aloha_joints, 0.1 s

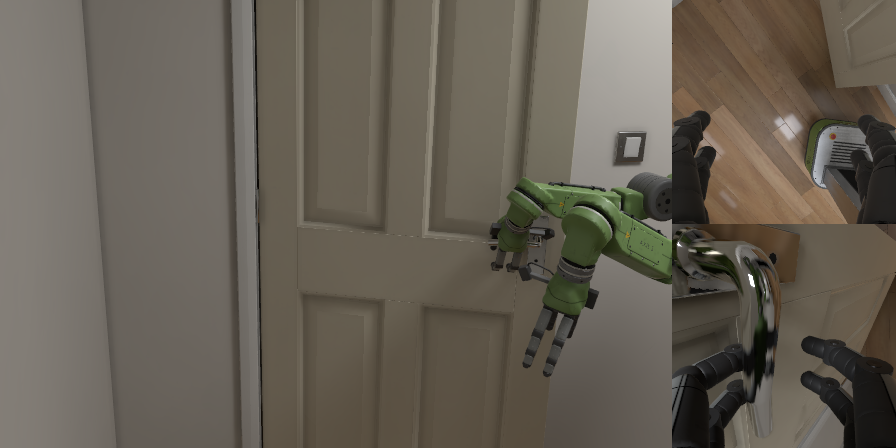R joints -49 57 14 28 90 130 52, 590 143 981, 42 -52 -74, -37 64 -67, 34, tips 18 -26 146, 18 24 146, -18 23 146, -18 -26 146. L joints 62 -21 97 41 76 -150 102, 322 539 969, 22 -6 -97, 11 -99 9, 126, tips 18 74 147, 18 -74 147, -18 -74 147, -18 74 147. Torso joints 687. Camera -81 1761 1542, 56 -78 -27, -81 -59 1
[1.090, -0.364, 1.688, 0.717, 1.322, -2.616, 1.786, 1.00, 0.018, 0.074, 0.147, 0.018, -0.074, 0.147, -0.018, -0.074, 0.147, -0.018, 0.074, 0.147, -0.863, 0.990, 0.243, 0.487, 1.577, 2.264, 0.906, 0.27, 0.018, -0.026, 0.146, 0.018, 0.024, 0.146, -0.018, 0.023, 0.146, -0.018, -0.026, 0.146, 0.687]

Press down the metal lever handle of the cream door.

[1.090, -0.364, 1.688, 0.717, 1.322, -2.615, 1.785, 1.00, 0.018, 0.074, 0.147, 0.018, -0.074, 0.147, -0.018, -0.074, 0.147, -0.018, 0.074, 0.147, -0.880, 1.012, 0.223, 0.511, 1.629, 2.257, 0.958, 0.33, 0.018, -0.029, 0.147, 0.018, 0.029, 0.147, -0.018, 0.029, 0.147, -0.018, -0.029, 0.146, 0.687]
